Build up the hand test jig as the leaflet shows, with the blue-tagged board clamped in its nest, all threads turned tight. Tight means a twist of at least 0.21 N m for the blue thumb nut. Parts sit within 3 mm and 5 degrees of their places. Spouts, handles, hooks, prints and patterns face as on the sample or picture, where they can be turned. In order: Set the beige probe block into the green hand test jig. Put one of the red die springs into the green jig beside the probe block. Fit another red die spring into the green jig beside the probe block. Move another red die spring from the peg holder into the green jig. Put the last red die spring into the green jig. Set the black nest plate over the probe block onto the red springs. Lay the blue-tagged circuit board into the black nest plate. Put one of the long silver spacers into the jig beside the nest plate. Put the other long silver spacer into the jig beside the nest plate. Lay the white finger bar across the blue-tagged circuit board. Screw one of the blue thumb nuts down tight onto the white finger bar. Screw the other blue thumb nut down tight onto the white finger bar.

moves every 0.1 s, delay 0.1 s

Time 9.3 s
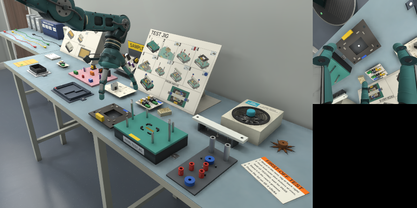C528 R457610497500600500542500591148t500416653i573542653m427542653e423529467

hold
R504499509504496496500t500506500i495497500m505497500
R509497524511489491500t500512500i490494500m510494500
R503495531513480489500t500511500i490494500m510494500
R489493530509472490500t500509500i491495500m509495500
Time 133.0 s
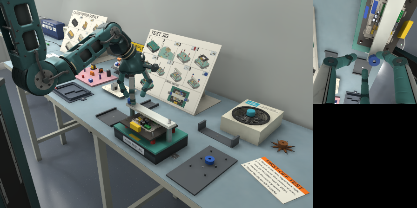C528 R476607472501600499412500452053t500469652i536521654m473516652e420564416

R500499474i492495498
R513500487i498499499
R514502502t500501500m499500500
R509501507
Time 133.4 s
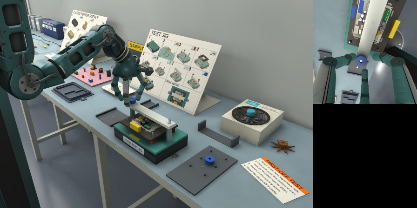C528 R475607466501600500412501452046t500468652i527515652m473516652e416564411

hold
R499499500
hold
hold
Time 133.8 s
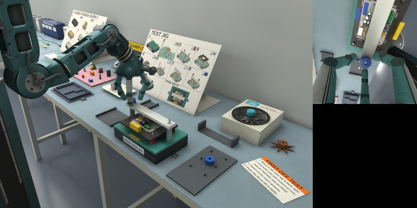C528 R476607467501600500412500452047t500468652i527516652m472516653e416564412

hold
hold
hold
hold
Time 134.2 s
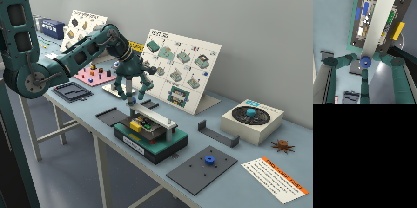C528 R476607467501600500412500452047t500468652i527516652m472516653e416564412

R499500499
hold
hold
hold
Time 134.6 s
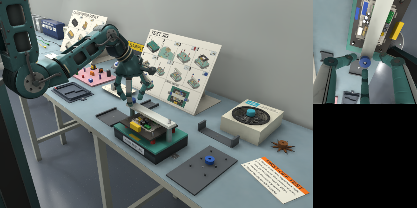C528 R476607467501600500412500452047t500468652i527516652m472516653e416564412

R500499500t500506500i496498500m505497500
Rt500511500i491495500m510494500
Rt500512500i490494500m510494500
Ri490494500m510495500
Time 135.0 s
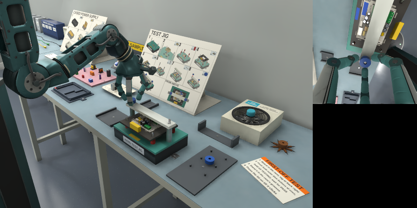C528 R476607467501600500412500452033t500476653i522513652m478513653e416564412

Rt500506497i493496497m508496496
R500501500t500514493i483490490m517490490
Rt500522487i474485481m526485481
R500500500500502500500t500517492i480488488m520489488
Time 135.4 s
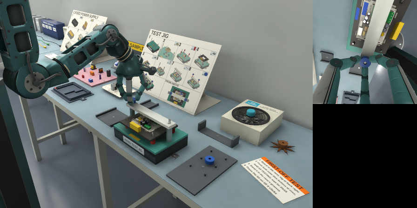C528 R476607467501600500412500452023t500480652i518510652m483510652e416564412

R500499500500514500500t500515493i482489489m518489489
R500499500500526500500
R500499500500533500500t500517491i479488487m521488487
R500499500500535500500t500520489i476486484m524486484
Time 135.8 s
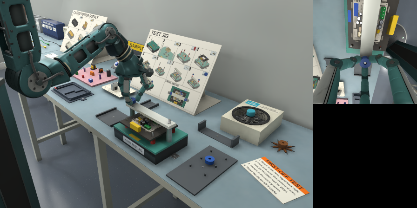C528 R476607467500600500403500474023t500481652i517510651m483510652e417564413

R500499500500535500500t500522488i474485482m527485482
R499499501500535500500
R499499501500535500500m527484481
R500499501500533500500
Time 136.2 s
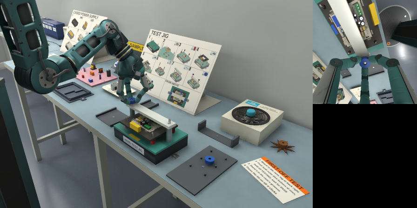C528 R476607467500600500403500523022t500481651i517510651m483510651e421564418

R500499501500521500500
R500499501500509500500
hold
hold
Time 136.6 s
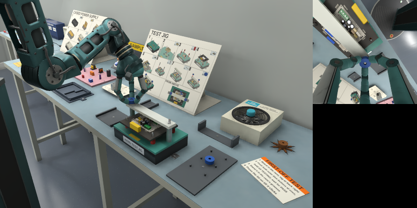C528 R476607467500600499411501546022t500481651i517510651m483510651e424564422

hold
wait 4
R500499501500511500500
R500499501500520500500
R500499501500525500500
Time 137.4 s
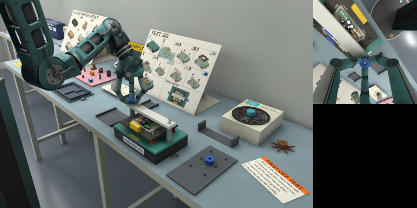C528 R476607467500600500413500549022t500481651i517510651m483510651e424564423

R500499501500525500500
R500499501500517500500
hold
hold
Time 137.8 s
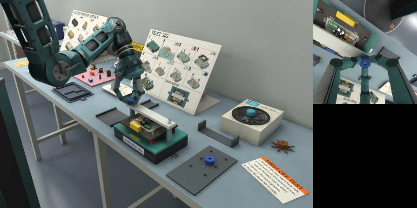C528 R476607467500600499431501572022t500481651i517510651m483510651e427563427

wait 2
Rt500511495i486492492m515491492
Rt500499500i499500500m501500500
Ri501500500m499500500
Rt500499500i501501500m499500500
Rt500499500i501501500m499501500
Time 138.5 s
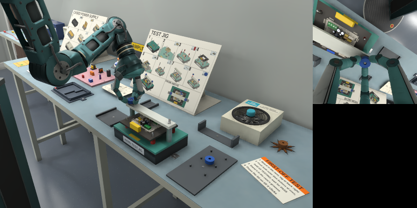C528 R476607467500600499432501573026t500479652i519511652m481511652e427563427

Rt500498499i501501499m498501499
Rt500495500i504502500m496502500
Rt500495500i505503500m496502500
Rt500496501i504502501
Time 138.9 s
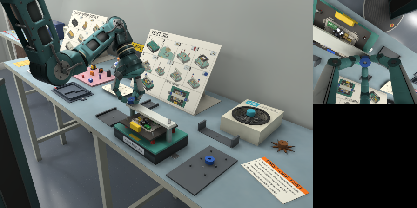C528 R476607467500600500432500574031t500476651i521512652m480512652e427563427

Ri501501501m498501501
hold
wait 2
R500494500500497500500
R500487500500493500500
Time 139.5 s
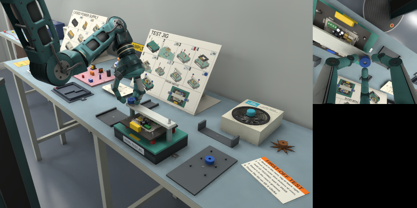C528 R476607467500600500432500573039t500472652i524514653m476514653e427563427

R503480497500488500500
R508478493500486500500
R522483483500491500500
R536492472
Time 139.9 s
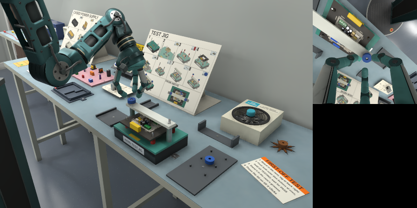C528 R480599464500600500421500561039t500472652i524514653m476514653e428563426

R543499466500501500500
R544502465500502500500
R544503466500503499500
R544504466500504499500
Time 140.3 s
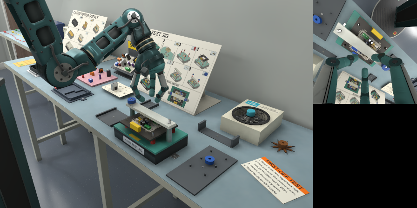C528 R495599452499600500422499562039t500472652i524514653m476514653e432563425

R543504466500504499500
R543504465500503499500
R544503465499503499500
R544504466499504499500
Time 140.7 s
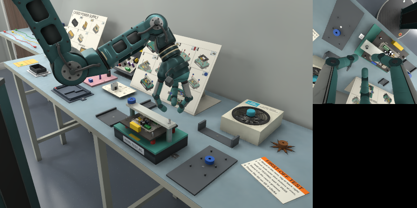C528 R513600438500600501425500566039t500472652i524514653m476514653e440561424

R543508467500504499500
R541514468500503499500
R536524471500503500500
R531534476500503499500
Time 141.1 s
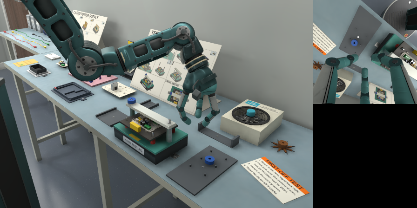C528 R530604424500600500428500569039t500472652i524514653m476514653e453557422

R522543483
R513547490499501499500
R505540496
R502529500
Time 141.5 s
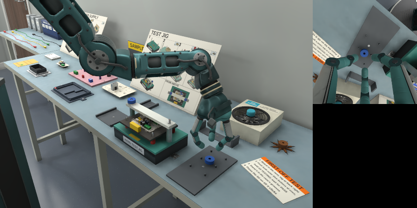C528 R539622417499600500430500571039t500472652i524514653m476514653e461552420

R500515501500500499500
hold
hold
hold
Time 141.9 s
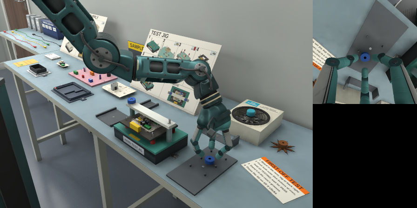C528 R539627417500600500430500571039t500472652i524514653m476514653e464551421

hold
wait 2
R500508500
R500515500
R500518500
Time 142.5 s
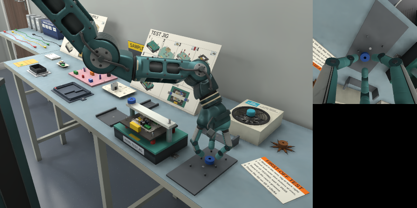C528 R539629417500600500430500571039t500472652i524514653m476514653e465550421

R500515500
R500509500
hold
hold
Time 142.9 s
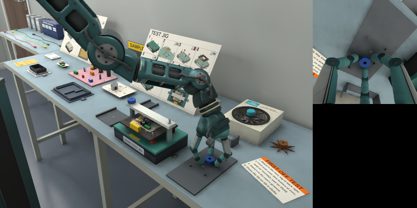C528 R539634417500600500430500571039t500473652i524514653m476514653e467549421

hold
Rt500499501
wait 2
R500502500t500505500i495497500m505497500
R500503500
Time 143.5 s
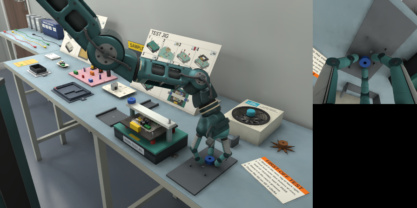C528 R539634417501600500430501571039t500473653i524514653m476514653e467549421

Rt500501500i495497500m505497500
Rt500503499i497498499m503498499
Rt500510496i488493494m512493494
R499500501t500519492i479488487m522488487
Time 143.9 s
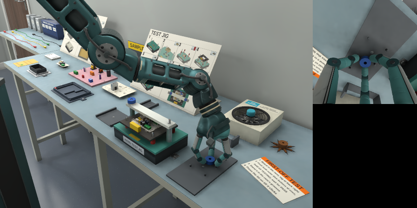C528 R539634417501600499430501571030t500475652i519511653m481511653e467549421

R498490501t500525487i473484481m527484481
R496477503501499501500
R491463505500496500500t500521489
R486454507500491500500t500520490
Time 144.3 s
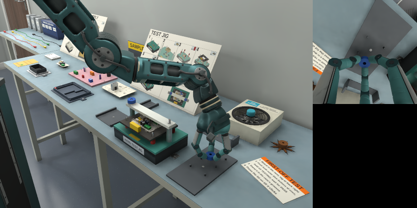C528 R539628418500600500429500571023t500480651i516509650m484510651e464551421

R478456510500486500500m527485481
R473463512500482501500
R470472514500480501500
R469476515500479501500
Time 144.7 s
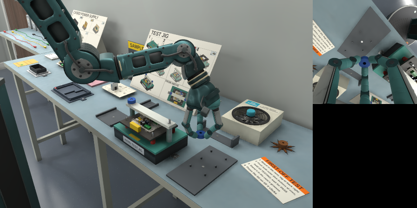C528 R529612422501600500416501555023t500479651i516509650m484509651e451558420

R469479515500480500500
R469479515500480500500
R469481514500480501500
R470483514500480501500i474486483m527486481
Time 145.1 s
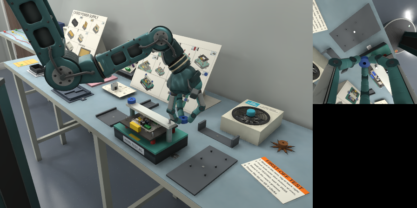C528 R516603428501600499404501529023t500479651i516509650m484509651e438562419

R477493511501485501500i474487483m527486481
R486503507501491501500i474487483m527486481
R494506503500496501500i474487483m527486481
R498503501i474487483m528486481
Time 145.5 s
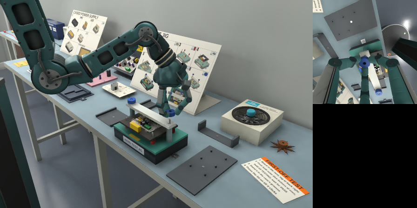C528 R508601432500600500401500510023t500479651i516509650m484509651e430564417

Ri473487483m528486481
R500500500501500500500i473487483m528486481
Ri473487483m528486481
Ri473488483m528486481
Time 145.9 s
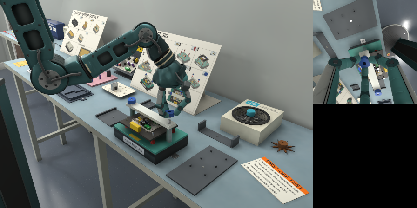C528 R508601432500600500400500509023t500479651i516509650m484509651e430564417

Ri473488483m528486481
Ri473488483m528486481
Ri473488483m528487481
Ri473488483m528487481
Ri473488483m528487481
R500502500i473488483m528487481
R501504501i473488483m528487481
R501508501i473489483m528487481
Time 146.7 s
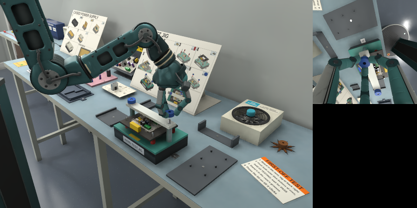C528 R508601432500600500400500510023t500479651i516509650m484509651e430564417

R500511500i473489483m529487481
R499511500i473489483m529487481
R500509500500501500500t500519490i473489483m529487481
R500505500500516500500i473489483m529487481
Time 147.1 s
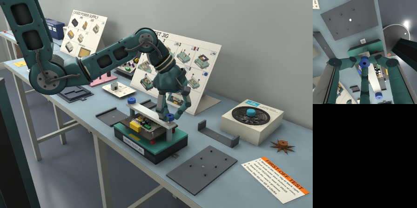C528 R508605432500600500400500510023t500479651i516509650m484509651e429564417

R500502500500534500500i472489483m529487481
R501501500500546500500i472489483m529487481
R501501500499548500500i472489483m529488481
R501501500499535500500i472489483m529488481
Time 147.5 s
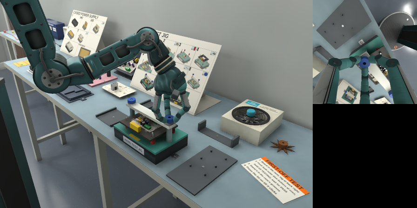C528 R508606432500600501411500546022t500480651i516509650m484510651e432563419

Rt500519491i472489483m529488481
R501501499500504500500i472489483m529488481
Ri472489483m529488481
Ri472490483m529488481
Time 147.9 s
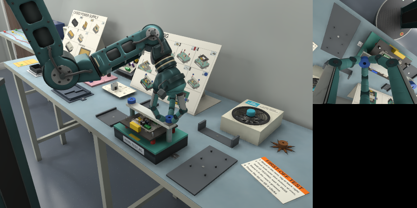C528 R508606432501600500430501571022t500480651i516509650m484509651e435562421

R501501500t500516492i476490486m525489484
R507500501t500507497i489496495m511495495
R513499503t500499500i500500501m500500501
R507499512500499500500i500500499m499501500
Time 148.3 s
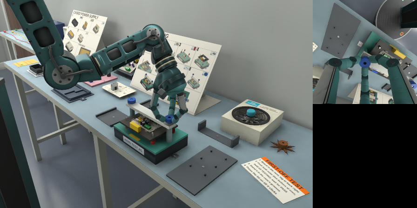C528 R508606433500600500430500572024t500480651i518511651m484509651e436562421

R495500522500498500500t500497500i498499499m498501500
R482501510500497500500t500497500i496498498m497502500
R474501487501496500500t500499499i501501499m495503500
R485502468500497501500t500497500i507504501m492505501
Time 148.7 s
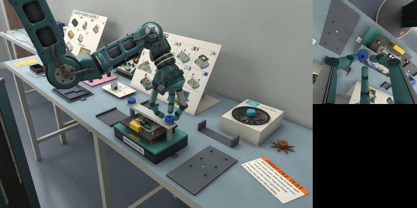C528 R507605437502600500428502570033t500469653i519511651m482511651e436562422

R505502465500497502500t500500499i507504501m492504501
R527499485500497500500t500498500i505503501
R537500509500498500500t500499500m502499499
R522502528500498500500m508496498
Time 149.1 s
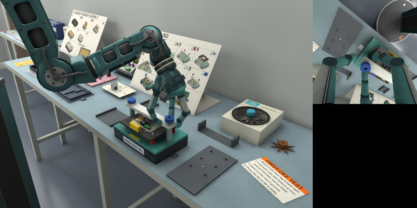C528 R509606428501600500425501566050t500468652i526515652m468518653e434563419

R495501535500497500500i501501500
R470500523501497499500m501499500
R462499499500497499500i491495498
R476500475500497500500i497498499
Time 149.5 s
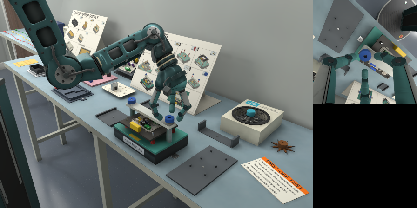C528 R507606437501600500423501564049t500467652i529517652m473516652e436562422

R499501462t500506499i499500500
R523501474500498501500t500508499
R537500497500497500500t500502500
R529500520499497500500
